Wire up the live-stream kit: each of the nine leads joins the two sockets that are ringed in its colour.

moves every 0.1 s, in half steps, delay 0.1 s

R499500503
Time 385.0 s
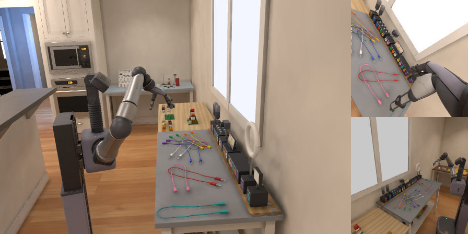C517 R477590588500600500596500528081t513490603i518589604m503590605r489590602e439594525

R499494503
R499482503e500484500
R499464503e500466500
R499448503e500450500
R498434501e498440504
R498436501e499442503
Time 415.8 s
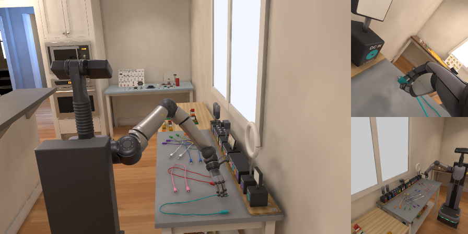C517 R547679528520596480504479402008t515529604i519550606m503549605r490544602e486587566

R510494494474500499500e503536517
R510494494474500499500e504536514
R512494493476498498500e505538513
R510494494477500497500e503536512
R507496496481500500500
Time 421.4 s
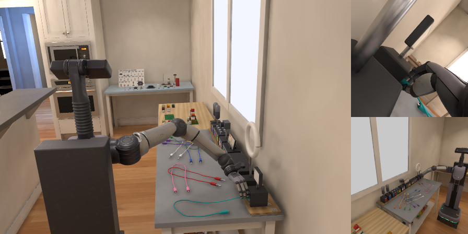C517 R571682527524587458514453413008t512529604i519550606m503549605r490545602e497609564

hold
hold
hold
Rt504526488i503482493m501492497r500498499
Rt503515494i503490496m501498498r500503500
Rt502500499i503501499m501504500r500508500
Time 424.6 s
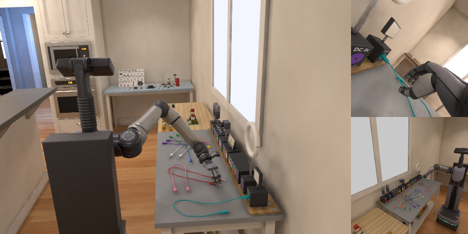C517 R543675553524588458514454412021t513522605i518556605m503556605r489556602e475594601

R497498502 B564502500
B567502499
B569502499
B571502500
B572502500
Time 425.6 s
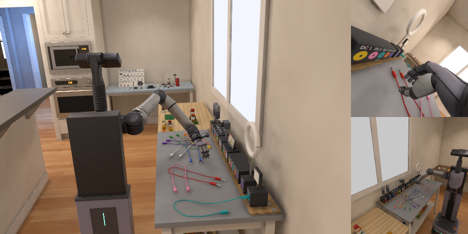C517 R537675625524587458514454412021t513522605i518556605m503556605r489556602e470594673

B553502500
B547502500
B540501500
B532501500
B524501500
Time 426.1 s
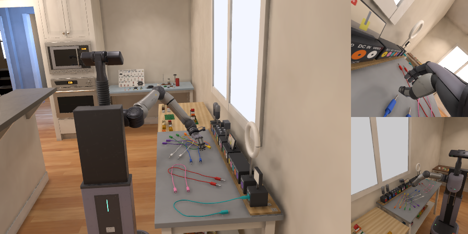C517 R535675651524587458514454412021t513522605i518556605m503556605r489556602e468594697

B516500500
hold
hold
hold
hold
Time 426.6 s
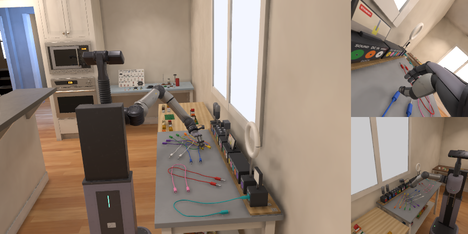C517 R535675656524587458514454412021t513522605i518556605m503556605r489556602e468594701

hold
hold
hold
hold
R489498509503488501500
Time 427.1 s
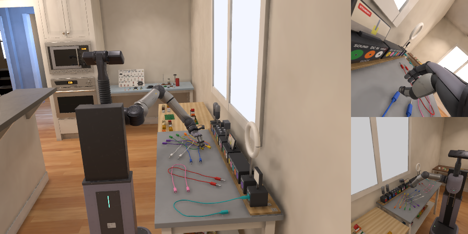C517 R535675656524587458514454412021t513522605i518556605m503556605r489556602e468594701

R479498524505474501500
R465500542508454502500
R454500556511438503500
R448500564512428504500
R447500567510426505500
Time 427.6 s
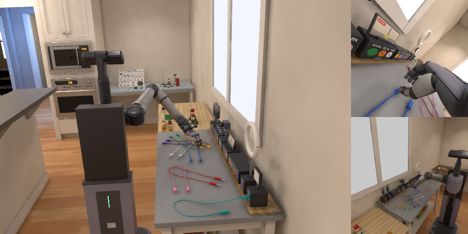C517 R529675665535590473543459419021t513522605i518556605m503556605r489556602e451592707

R445500568510426508500e350548530
R447502567510424508500
R448502569509424511500
R448502569509424511500e378580494
R448502569508424514500e406562487
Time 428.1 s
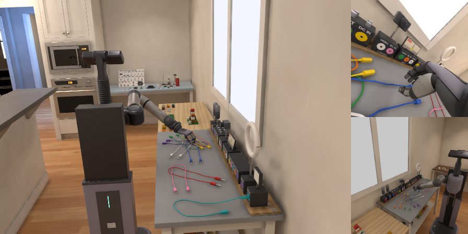C517 R518676680536593499581468451021t513522605i518556605m503556605r489556602e421605711

R451502569507424512500e431544486
R452500571505422513500e459516490
R452500571503422512500e485490495
R453500573501424513500e511468498
R453500573501424513500e532444502
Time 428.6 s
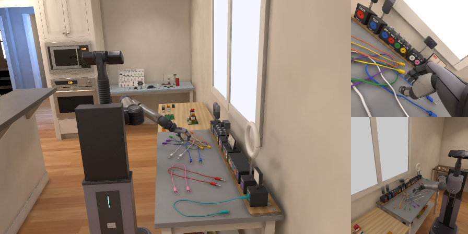C517 R508676696522596518597478501021t513522605i518556605m503556605r489556602e413608708

R453500573498424513500e549430501
R453500573498424513500e560422499
R453500573497422511500e559432497
R453500573496422512500e547454497
R453500573493422511500e532474499
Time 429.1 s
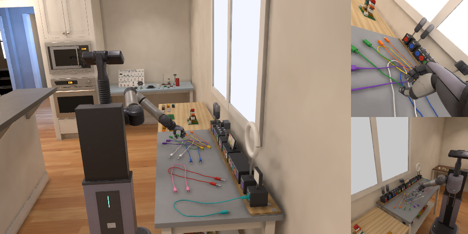C517 R497677711501597522583487553021t513522605i518556605m503556605r489556602e423595708

R453500573493424511500e522488501
R451500574492424510500e515496502
R453502573491426508500e511500503
R456502566490434506500e508504502
R462502558491444505500e507508503
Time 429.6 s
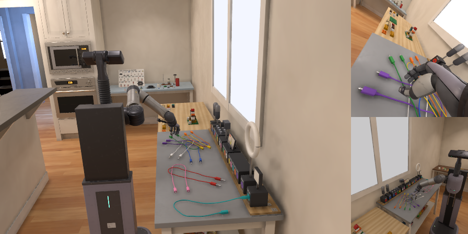C517 R487678726485598512545496589021t513522605i518556605m503556605r489556602e426594709

R470502544493456504500
R478506530495468503500
R487508517498480501500
R492510507
hold
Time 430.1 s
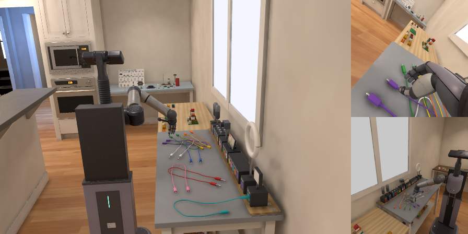C517 R483679733481598504523500597021t513522605i518556605m503556605r489556602e427596709

R497504499500500500500
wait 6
R499498498
hold
hold
R487520505
R478542511501500497500
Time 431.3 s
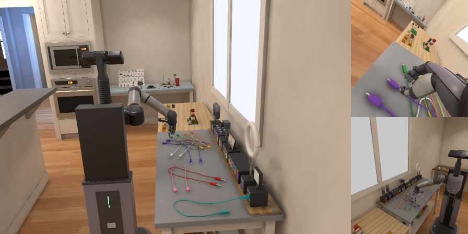C517 R483680733481598504523500597021t513522605i518556605m503556605r489556602e427597710

R475558513
R482556509
R490544503
R496532500
R497518499
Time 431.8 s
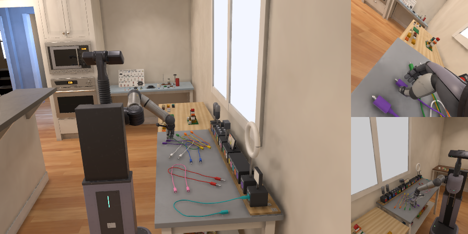C517 R480690735482598505523500597021t513522605i518556605m503556605r489556602e427603711

R497508499
hold
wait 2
Rt500505500i500495500m500495500r500495500
R499500498
Rt500505500i500494500m500495500r500495500
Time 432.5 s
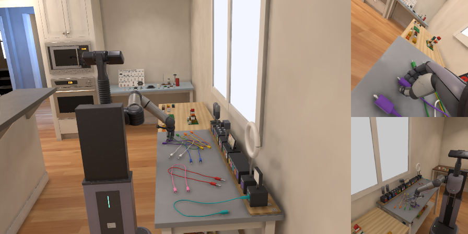C517 R480692735482598505523500597016t513525605i518553606m503554605r489554602e427604711

R499498498t500505500i500494500m500495500r500495500
R497496499t500500499i500499500m500495500r500495500
R497494499t500507498i499496498m500499499r500495500
R497490499t502518494i499491496m500497498
R499482498t503527489i499486494m501495497e492494498
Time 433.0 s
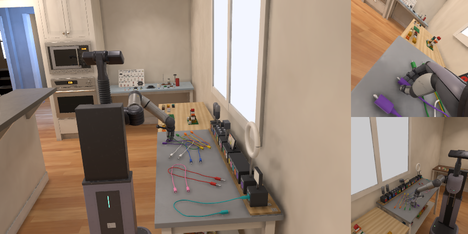C517 R480692735482598505523500597011t513527605i517550605m503550605r489547602e427603711

R499472498t503528487i499484493m501493496r501496498
R499462498i499483493m500492496r501495498
R499450498r501496498
R498442497500498500500m500493497
R499438491498494501500
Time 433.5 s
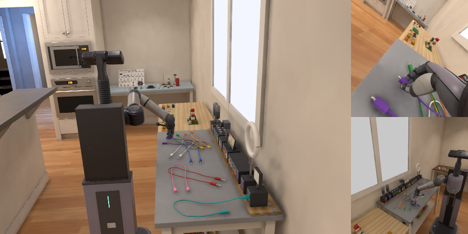C517 R480687735482598505523500597008t514530604i515551605m503550604r490544601e426600710

R501440483499488503500
R506446471500482504500
R510452462501476506500e528480497
R511458456502472508500
R511462456501472509500
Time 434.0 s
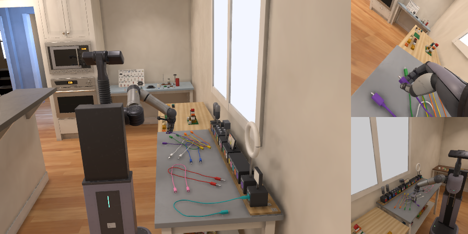C517 R481674730479598503512500599007t514530604i515551606m503550604r490544601e429592708

R511464456501472509500
R511464456500470507500
R510464454500470507500
R510464454500470507500
R510464454498470508500
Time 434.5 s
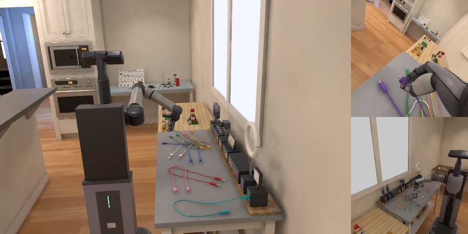C517 R483667721474597498491500600007t514530604i515551606m503550604r490544601e437589708

R511466456498470508500
R509466457498472508500
R509466457498472508500e538482489
R511464456498472508500e540470481
R510464454497470507500e545460473
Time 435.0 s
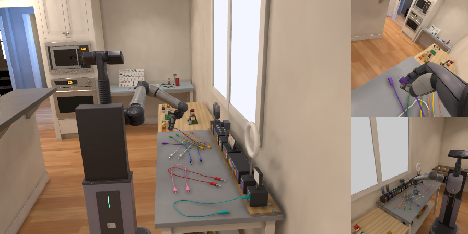C517 R486660712469595491470500595007t514530604i515551606m503550604r490544601e445586706

R510464454497470507500e541456468
R508464455497470507500e539456465
R509464457497470507500e538458463
R509464457495470508500e537460461
R509464457495470508500e536462462
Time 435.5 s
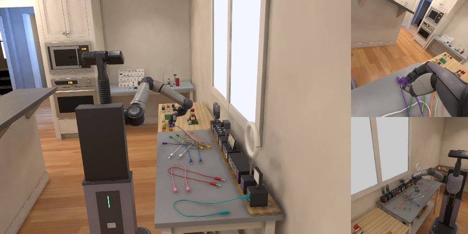C517 R488653702468593482450500587007t514530604i515551606m503549604r490544601e453577698

R509466457494472506500e530470468
R509466457496472505500e525472468
R509466457496472505500e523474468
R509464457494470506500e520478472
R509464457494470506500
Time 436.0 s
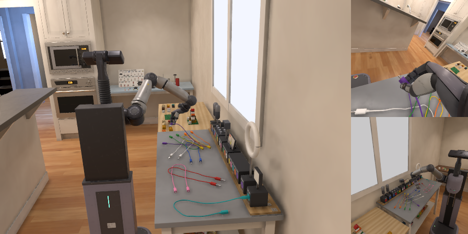C517 R490646693468591472434500575007t514530604i515551606m503549604r490544601e458571691

R509464457494470506500
R509466457494470506500
R508466455493470504500
R508466455493470504500
R506464456493472504500
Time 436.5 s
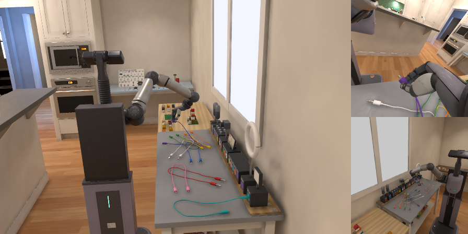C517 R493638684472588462419500558007t514530604i515551606m503549604r490544601e460569689

R508464458493472504500
R508464458493472504500
R508466458492470502500
R506466456492470502500
R506466456492470502500
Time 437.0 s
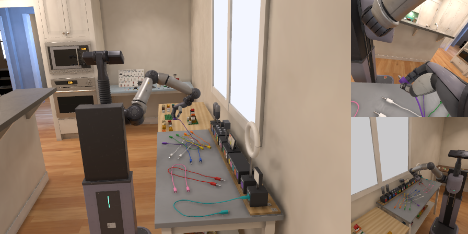C517 R495631674479585452408500540007t514530604i515551606m503549604r490544601e459567688

R506464456492470502500
R508464455492470502500
R508464455492470502500e485500507
R506466456492472502500e477526535
R506466456491472501500e471554564
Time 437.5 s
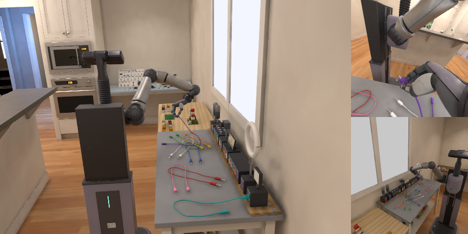C517 R497625666488583445402500522007t514530604i515551606m503549604r490544601e457565686

R506466459491470501500e472576578
R506466459491470501500e476588577
R505466457491470501500e483592569
R506466456493470500500e490592557
R506464456493470500500e497586546
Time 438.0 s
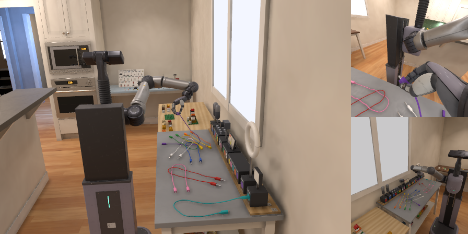C517 R500617656500579438400500499007t514530604i515551606m503549604r490544601e452583703

R506464456493470500500e500576535
R505466457493472500500e501562525
R502476468493480500500e502542515
hold
R499494494
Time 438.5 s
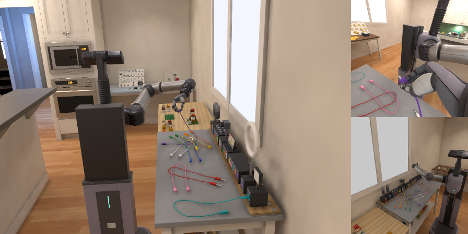C517 R502611648513576436402500481007t514530604i515551606m503549604r490544601e451595708

hold
hold
Re504512502
Re513536506
Re522564510
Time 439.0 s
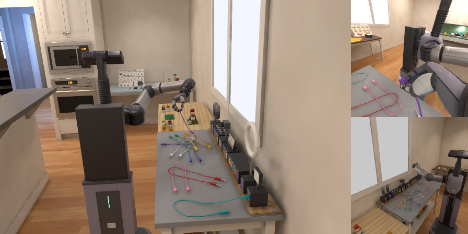C517 R502610647513575435402500480007t514530604i515551606m503549604r490544601e452597708

Re533584508
Re543596502
Re546596496
Re548592487
R499494491499494498500e534564487
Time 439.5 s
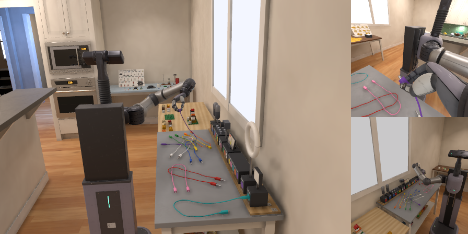C517 R502610647513575435402500480007t514530604i515551606m503549604r490544601e460615709

R503482477497486499500e513530495
R503472463495478499500
R504468456493472497500
R505466455493470497500
R505466455493470497500e498492501
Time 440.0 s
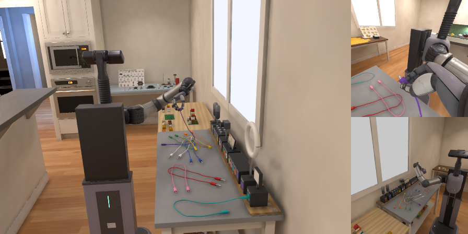C517 R503606642522573436405500467007t514530604i515551606m503549604r490544601e461617708

R505466455491472496500e500496500
R505464455491472496500e503494501
R505464455492472495500e500486500
R504464453492470495500e500484500
R506466452492470495500e494476501
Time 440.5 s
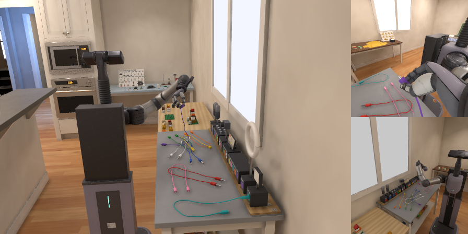C517 R505599633537569438414500449007t514530604i515551606m503549604r490544601e461615708

R506466452492470495500e492474502
R505466455492470495500e493468500
R505464455494472494500e496468500
R505466455494472494500
R506466452494472494500
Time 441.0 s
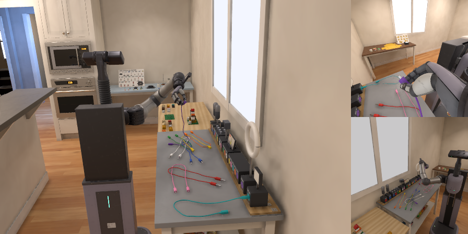C517 R507593624551565444426500433007t514530604i515551606m503549604r490544601e460610708

R506466452494470494500
R506466452494470494500
R504464453495470491500
R504466453495472491500
R507464454495472491500
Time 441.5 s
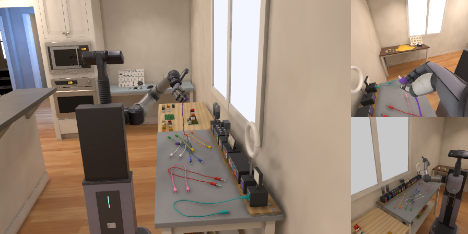C517 R510585614566560455444500417007t514530604i515551606m503549604r490544601e458597707

R507466454496470493500
R507466454496470493500
R506464452496470493500
R506464452498472492500
R506466452498472492500e451404446
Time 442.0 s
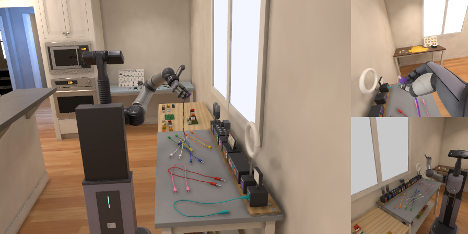C517 R512578605577556469463500407007t514530604i515551606m503549604r490544601e452579701

R506466452497472490500
R506466452497470490500
R505464450497470490500
R506464452498472492500
R506466452499472491500
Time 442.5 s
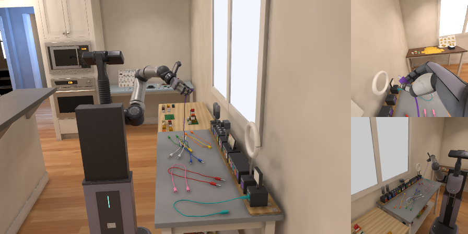C517 R515571595585551486483500401007t514530604i515551606m503549604r490544601e440560685

R508466451499472491500
R507468454500472493500
R504470460500476493500
R502478473499484494500
R501486486
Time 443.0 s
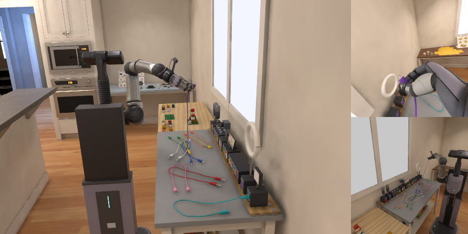C517 R517564586589546502502501400007t514530604i515551606m503549604r490543601e430550666

R498494497499496498500
hold
hold
hold
hold
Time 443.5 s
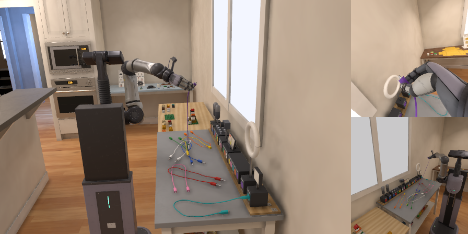C517 R517564585589546505505500400007t514530604i515551606m503549604r490543601e429549664

hold
hold
R498498504
hold
hold
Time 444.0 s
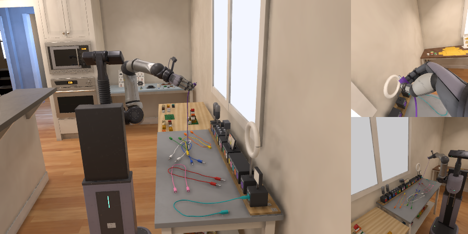C517 R517564585589545505505500400007t514530604i515551606m503549604r490543601e429549664

R497498502
hold
hold
B497500500
B489500500
Rt500526488i502481492m501493497r500499500 B478500500
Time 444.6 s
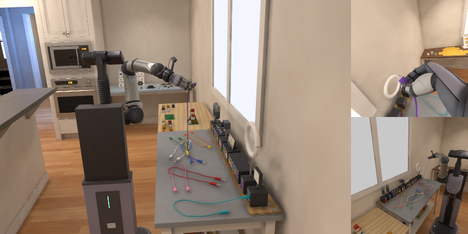C517 R517563585589546504505500400007t514530604i515551606m503549604r490543601e429550663

B466500500
B455500500
Rt502527487m501492497 B446500499
B440499499
B436499500
